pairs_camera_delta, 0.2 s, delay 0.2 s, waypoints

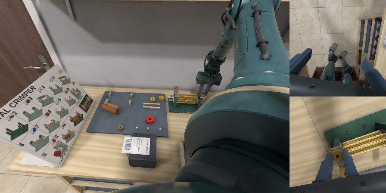R 326 -21 730, 0 75 67, -98 -12 14, 22. L -466 261 149, 0 75 66, 32 -62 71, 110. Base. Head -42 41. Camera 593, 0 -75 -66

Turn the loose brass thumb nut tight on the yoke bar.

R: position x=+0 y=+3 z=-1 rotation rx=-0.6 ry=-21.2 rz=-18.5 grip=+11 | L: position x=+0 y=+0 z=+0 rotation rx=-0.1 ry=+0.6 rz=+0.4 | base forward=+0 left=+0 turn_left=+0.0 | head pan=+0.2 tilt=-0.1
